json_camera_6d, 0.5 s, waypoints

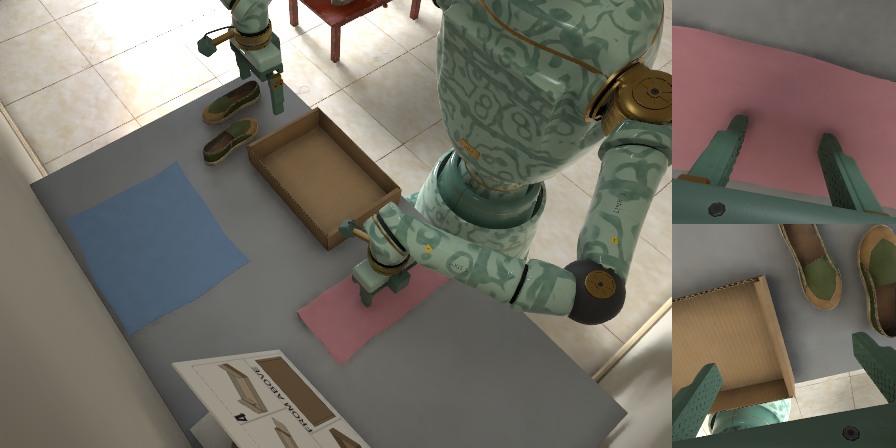R -147 -263 1050, 0 53 85, -59 -68 42, 110. L 83 121 992, -1 52 85, 79 -51 33, 60. Base. Camera 926, 2 -52 -85
{"right": {"position": [-0.147, -0.263, 1.050], "rotation": [-0.805, 0.501, -0.318, -0.594, -0.684, 0.424], "gripper": 0.110}, "left": {"position": [0.083, 0.121, 0.992], "rotation": [-0.610, -0.679, 0.407, 0.792, -0.514, 0.329], "gripper": 0.060}, "base": [0.000, 0.000, 0.000]}

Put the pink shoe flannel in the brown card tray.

{"right": {"position": [-0.147, -0.263, 1.050], "rotation": [-0.805, 0.501, -0.318, -0.594, -0.684, 0.424], "gripper": 0.110}, "left": {"position": [0.083, 0.126, 1.000], "rotation": [-0.610, -0.680, 0.407, 0.792, -0.514, 0.329], "gripper": 0.060}, "base": [0.000, 0.000, 0.000]}
